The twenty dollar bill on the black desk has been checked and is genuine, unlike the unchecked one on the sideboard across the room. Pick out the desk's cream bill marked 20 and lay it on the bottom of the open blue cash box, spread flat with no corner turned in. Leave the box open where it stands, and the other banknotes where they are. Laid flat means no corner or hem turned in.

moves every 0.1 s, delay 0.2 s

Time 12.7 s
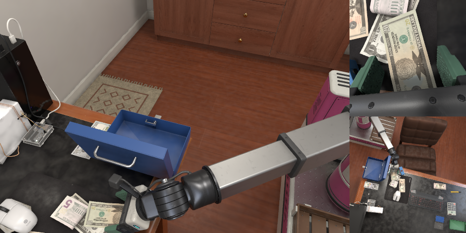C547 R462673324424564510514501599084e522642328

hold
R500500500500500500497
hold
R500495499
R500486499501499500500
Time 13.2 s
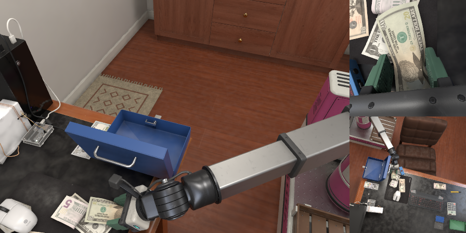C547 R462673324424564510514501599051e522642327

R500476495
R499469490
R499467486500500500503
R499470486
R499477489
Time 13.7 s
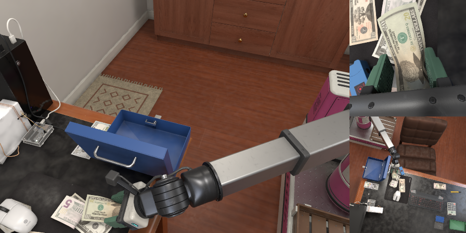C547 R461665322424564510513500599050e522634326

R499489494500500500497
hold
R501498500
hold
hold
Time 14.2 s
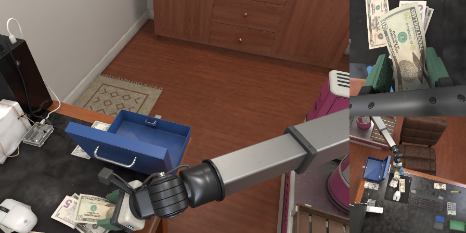C547 R461656318424565510513500599050e521626322

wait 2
R500485498500501501503
R500471497
R500457496500501500500
R499450495500501500497
R499445494
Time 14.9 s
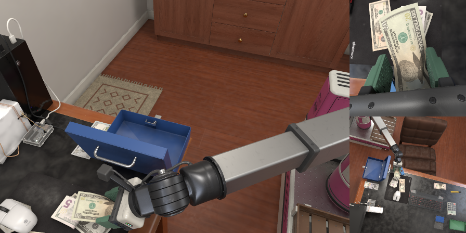C547 R461651317424564511514500599054e521622321

R500445495500501500500
R500445498500502500500
R501445503500502500500
R504449514501503500500
R507456527501504500500
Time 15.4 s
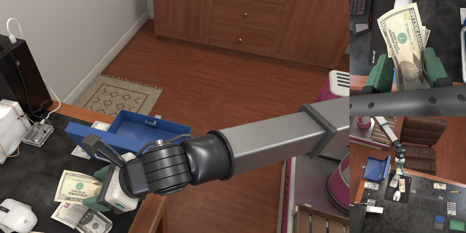C547 R460623316424564512516500599051e520597319

R509469539500504501503
R511481548500504501500
R513491551500505500500
R513496553500505500497
R512498553500505500500
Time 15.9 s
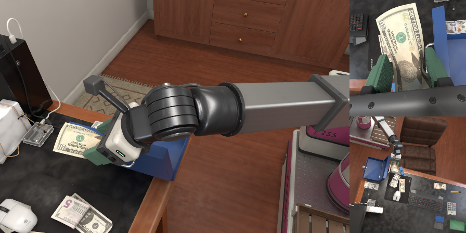C547 R464604334425564518523500597054e524579335

R512499554500505500500
R512502553501505500500
R513507551501505500500
R512518546500505500500
R510529540500504500500
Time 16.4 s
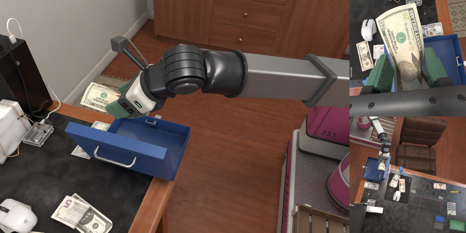C547 R470604363427564524532500595051e529581358

R507540528500504501503
R505547518
R503551507501502500500
R502552502501502499497
R501552499500502500500
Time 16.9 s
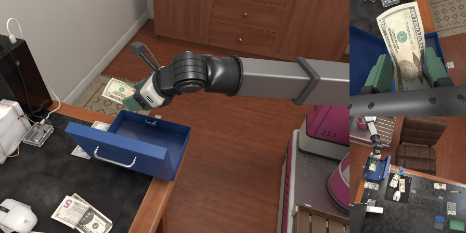C547 R474622379429564528537501593054e532596369

R501551499500501500490
R501549499500501500500
R501545500500501500510
R501539499
R501533499
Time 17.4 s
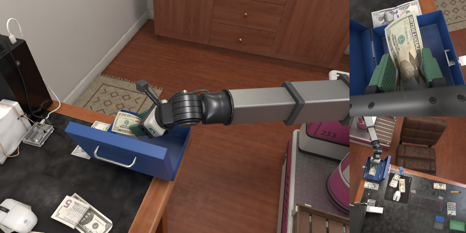C547 R474650380430564531540500592043e532621369

R501526499
R501522499
R501517499
R501514500
R501507500
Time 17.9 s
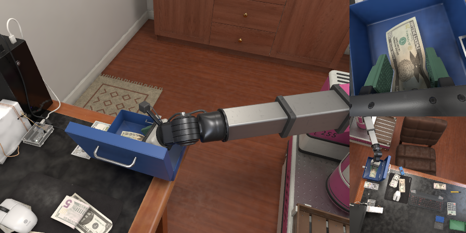C547 R474667380430564531541500591053e533637369

hold
hold
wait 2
R501498499500500500525
hold
hold
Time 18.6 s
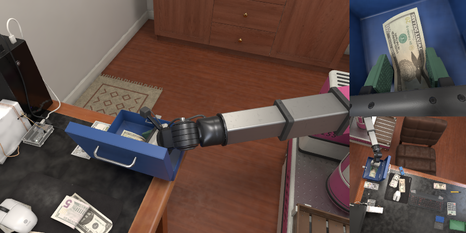C547 R474672380430564531540500591053e533640369

hold
hold
hold
R500494500
R500487500
R501476499
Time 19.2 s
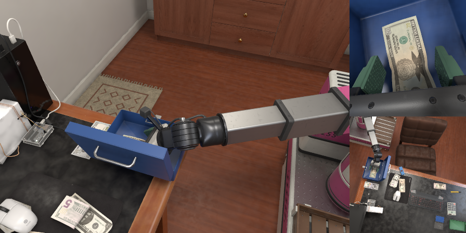C547 R474672380430564531540500591078e533640369

R502466498
R505460497
R509459496
R515461493501500501500
R520463490501500502500
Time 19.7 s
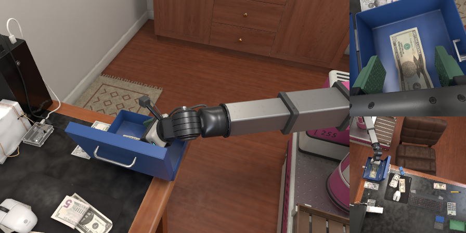C547 R475657379430564531540500591078e534625368

R524465489501500502500
R526466488501500502500
R524469489501500502500
R520475490
R513483493500500501500
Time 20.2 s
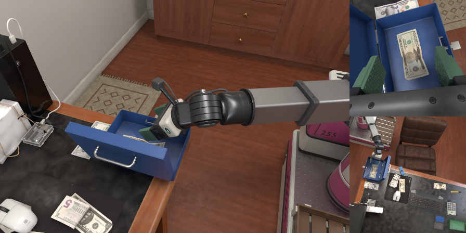C547 R485640375428562532540500591078e544613364

R507492497
hold
hold
hold
R497504501499499497460
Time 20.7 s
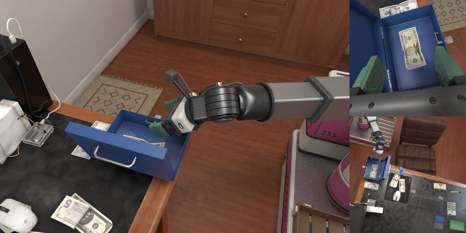C547 R491633372428561532540500591078e550607362

R493510502497499492460
R489515504495499488460
R487518505494498485460
R486520505493498484462
R487520505493498484500
R488519505493499485500
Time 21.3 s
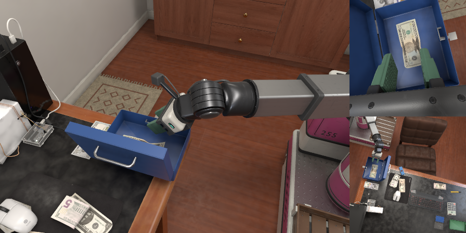C547 R487639374438574526538500592038e541608366

R488518504494499485500
R488518505494498485500
R488518505494498485500
R490518504495499485500
R491519503495499486500
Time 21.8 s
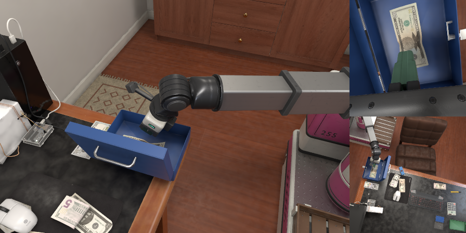C547 R480650377461591515535500593000e523610373

R494521502495499487500
R497522501495499487500
R500523500496499488500
R501524500496500489500
R503522499497500491500
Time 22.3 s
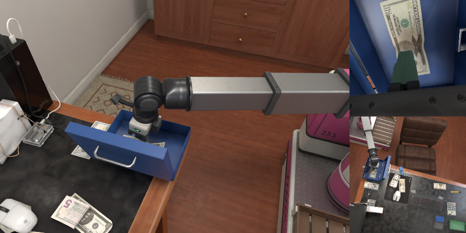C547 R475662378485599505533500594000e507616378

R504518499498500493500
R503510499499500496500
R501502499
hold
hold
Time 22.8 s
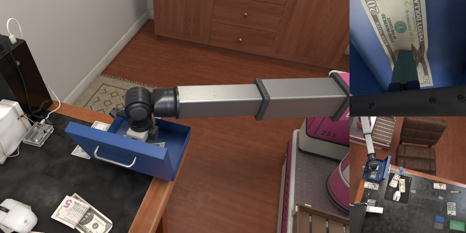C547 R476673378500600500533500594000e501626380

hold
R501501499
R501503499
R500504500
R500504500
R501505500
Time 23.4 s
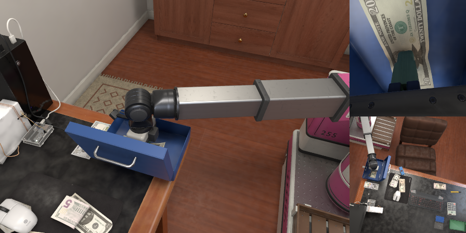C547 R476674378500600500533500594000e501627380

R501505499
R500504499
R500498499
hold
hold
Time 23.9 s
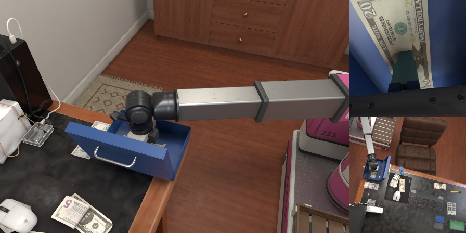C547 R476676378500600500533500594000e501629380

R501499500
hold
hold
R501500499
hold
hold
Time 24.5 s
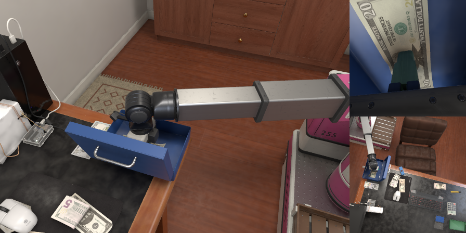C547 R476676378500600500533500594000e501628380

hold
hold
R501498499
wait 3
R500499500500500500540
R500500500500500500540
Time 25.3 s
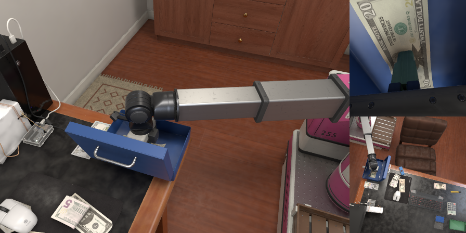C547 R476676378500600500533500594000e501628380

R500501499500500500540
R501501499500500500523
hold
hold
hold
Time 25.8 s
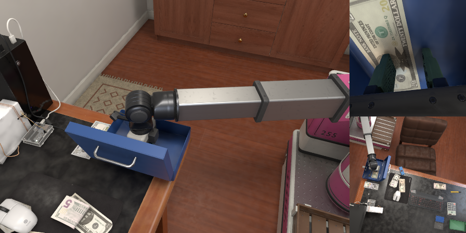C547 R476676378500600500533500594044e501628380

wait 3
R501491499
R501480499
R501469499501500503500
R503463498502500506500
R505465498504500509500
R505470498505500512500
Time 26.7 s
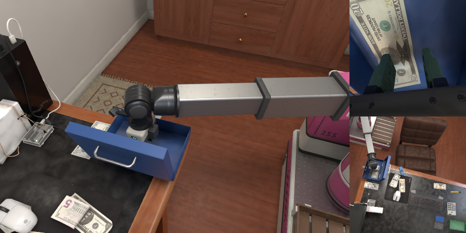C547 R476669378498600500533500594044e502622380

R506474498505500514500
R507475497505500514500
R508475496505500515500
R508476496506500516500
R510476496506501517500
